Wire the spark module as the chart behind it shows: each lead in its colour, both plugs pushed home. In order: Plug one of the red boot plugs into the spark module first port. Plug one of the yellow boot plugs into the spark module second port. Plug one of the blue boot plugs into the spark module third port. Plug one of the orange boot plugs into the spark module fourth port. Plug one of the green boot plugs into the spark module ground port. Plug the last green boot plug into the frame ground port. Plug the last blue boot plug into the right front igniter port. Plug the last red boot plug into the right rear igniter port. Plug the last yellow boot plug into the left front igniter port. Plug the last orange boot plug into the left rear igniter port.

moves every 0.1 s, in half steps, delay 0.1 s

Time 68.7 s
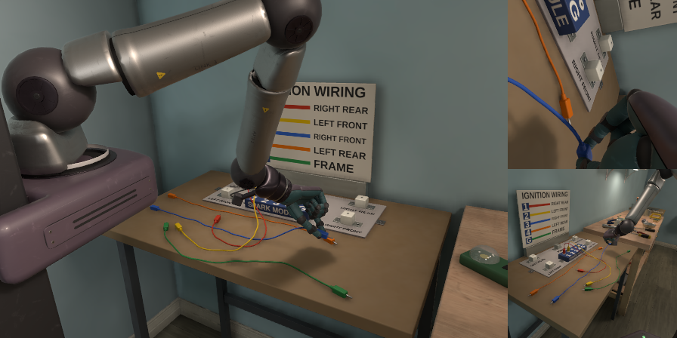C520 R533611449550582471556496583003t515532624i516556626m507544564r490540557l479540552e512494396

R487476572530494534500e500488466
R487476572530494534500t502511497i502490496r499501499e502496467
R487478572529494535500t501509497i501492497r499501499l500501500e503500472
R489478573527494534500r499502499e504506478
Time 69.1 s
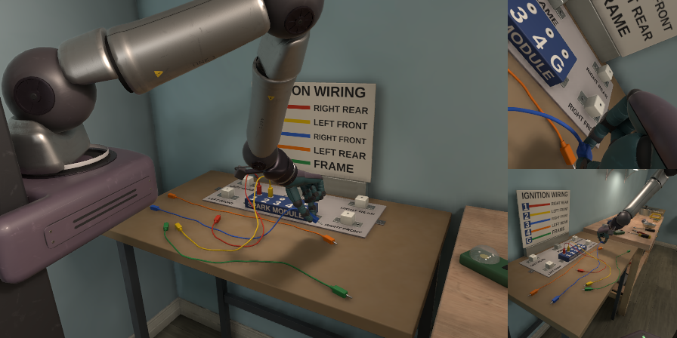C520 R530607465529595490554492584003t515532624i516556625m507545563r490541556l478541551e512490389

R488480575527492534500t501511497i502490496e503506490
R488480575526492536500t501513496i502487495e502508497
R488480575525492538500t501511497i502489496
R488480575524494539500t502513497i502488496
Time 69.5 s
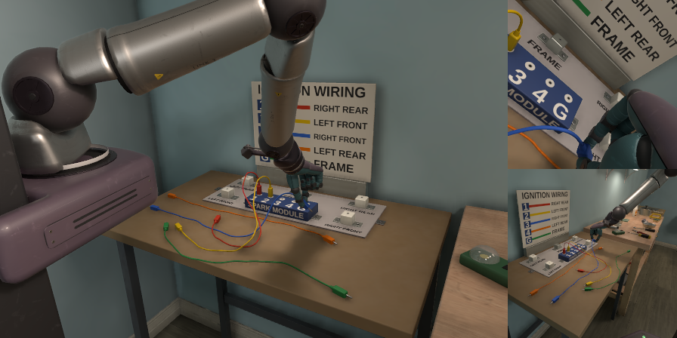C520 R528604477511599504552491585003t515533624i516556625m507545563r490543556l478542551e512491388

R489482573522494538500t501509498i501492497
R491482575521494540500
R489482576519494538500i501491497
R489482576519494538500
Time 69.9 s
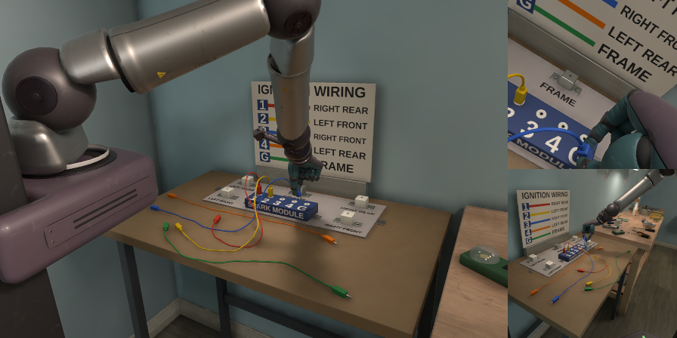C520 R525601491486597517551492586003t515533624i516556625m507545563r490543556l478542551e511491394

R486486574518494540500
R482502569517494542500
R480520562515494541500
R480536545514496539500
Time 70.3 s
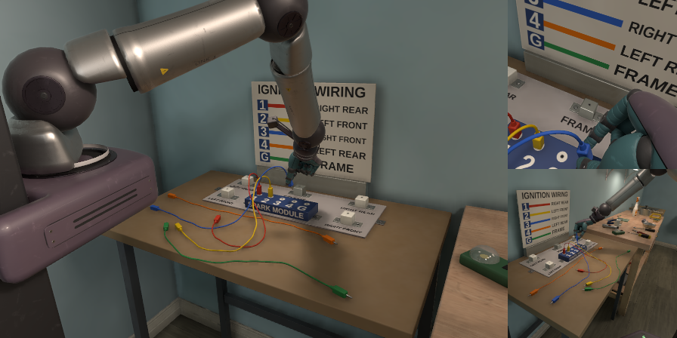C520 R522600505462589526549496587003t515533624i516556626m507545563r490543556l478542551e509492407

R485542528513496537500
R489536512509498529500t502509497i502490496
R492524504508498520500t502508498i502491497
hold
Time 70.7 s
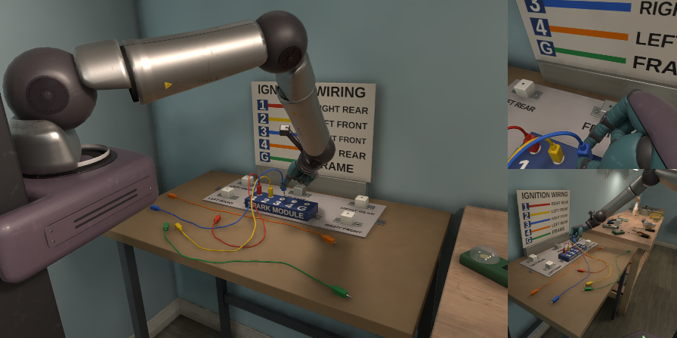C520 R519606510443577530548500588003t515533624i516556625m507545563r490543556l478542551e509504414

hold
Ri501491497
hold
hold
